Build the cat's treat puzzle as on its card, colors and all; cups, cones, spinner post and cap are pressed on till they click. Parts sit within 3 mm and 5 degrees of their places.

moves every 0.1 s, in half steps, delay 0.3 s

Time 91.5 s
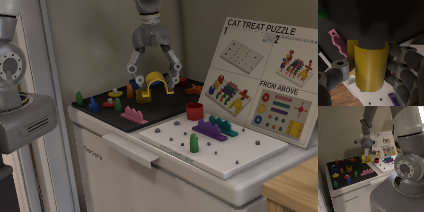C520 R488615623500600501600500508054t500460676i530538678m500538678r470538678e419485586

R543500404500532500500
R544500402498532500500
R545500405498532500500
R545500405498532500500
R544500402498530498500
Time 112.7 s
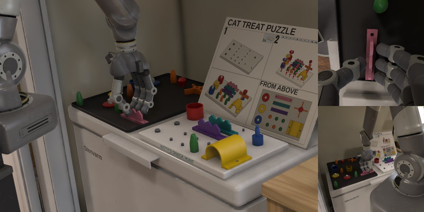C520 R468633622500600500578500563015t500480676i530518678m500518678r470518678e418486588

Rt500506500i500495500m500495500r500495500
Rt500505500i500495500m500495500r500495500
Rt500505500i500495500m500495500r500495500
Rt500500499i500499500m500495500r500499500
Rt500503499i500499499m500499499r500499499
Rt500505498i500498499m500499499r500498499
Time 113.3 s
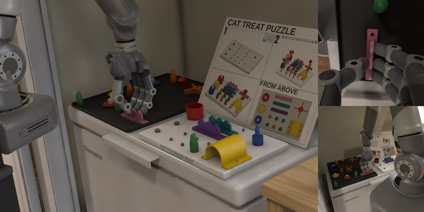C520 R468633622500600500578500563004t500485676i530513678m500513678r470513678e418486588

hold
hold
R500482500m500498499
R502460500
R509436495
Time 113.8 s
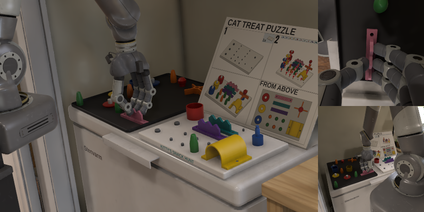C520 R468633622500600500578500563003t500486676i530512678m500512678r470512678e418486588

R521424488
R547428475
R571444464500502500500
R588468456
R594488451
